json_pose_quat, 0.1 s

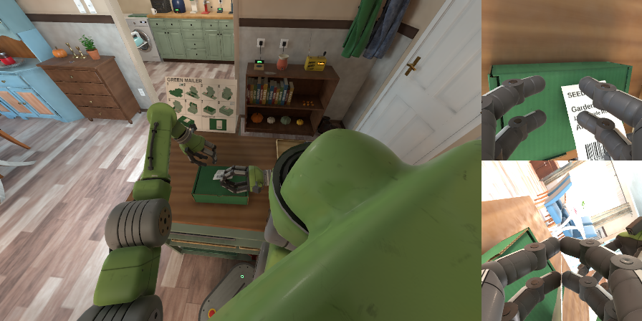R 370 -249 1049, 71 69 -11, 38 -25 89, 0, tips 18 -8 145, 18 5 146, -18 6 146, -18 -7 146. L 495 -274 1045, -22 -37 -90, -68 -61 41, 29, tips 19 23 146, 18 -23 146, -18 -22 146, -18 23 146. Base. Head -45 50. Camera 88 -56 1566, 45 -45 -77, -71 -71 0
{"right": {"position": [0.370, -0.249, 1.049], "rotation": [0.113, 0.440, 0.602, 0.657], "gripper": 0.000, "thumb": [0.018, -0.008, 0.145], "index": [0.018, 0.005, 0.146], "middle": [-0.018, 0.006, 0.146], "ring": [-0.018, -0.007, 0.146]}, "left": {"position": [0.495, -0.274, 1.045], "rotation": [0.217, 0.896, -0.385, -0.031], "gripper": 0.029, "thumb": [0.019, 0.023, 0.146], "index": [0.018, -0.023, 0.146], "middle": [-0.018, -0.022, 0.146], "ring": [-0.018, 0.023, 0.146]}, "base": [0.000, 0.000, 0.000], "head": [-0.785, 0.874]}

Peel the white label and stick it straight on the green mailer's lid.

{"right": {"position": [0.366, -0.246, 1.031], "rotation": [0.074, 0.476, 0.574, 0.662], "thumb": [0.018, -0.005, 0.144], "index": [0.018, 0.002, 0.145], "middle": [-0.018, 0.002, 0.144], "ring": [-0.018, -0.004, 0.144]}, "left": {"position": [0.477, -0.304, 1.037], "rotation": [0.160, 0.906, -0.391, 0.020], "index": [0.018, -0.023, 0.147], "middle": [-0.018, -0.023, 0.147]}, "head": [-0.783, 0.874]}
